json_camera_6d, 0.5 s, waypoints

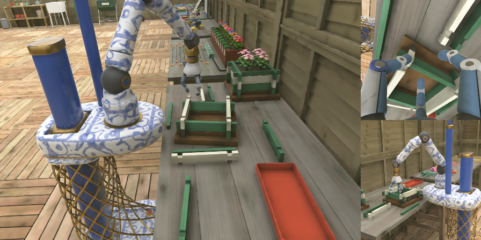R 67 -155 1306, 6 87 50, 99 0 -11, 63, tips 0 -28 147, 39 23 147, -39 22 146. Base. Camera 661, -5 -87 -49
{"arm": {"position": [0.067, -0.155, 1.306], "rotation": [0.092, -0.500, 0.861, 0.994, -0.004, -0.108], "gripper": 0.063, "thumb": [0.000, -0.028, 0.147], "index": [0.039, 0.023, 0.147], "middle": [-0.039, 0.022, 0.146]}, "base": [0.000, 0.000, 0.000]}

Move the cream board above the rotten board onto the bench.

{"arm": {"position": [0.031, -0.101, 1.202], "rotation": [0.153, -0.494, 0.856, 0.987, 0.031, -0.159], "gripper": 0.063, "thumb": [0.000, -0.029, 0.147], "index": [0.038, 0.022, 0.147], "middle": [-0.038, 0.023, 0.147]}, "base": [0.000, 0.000, 0.000]}
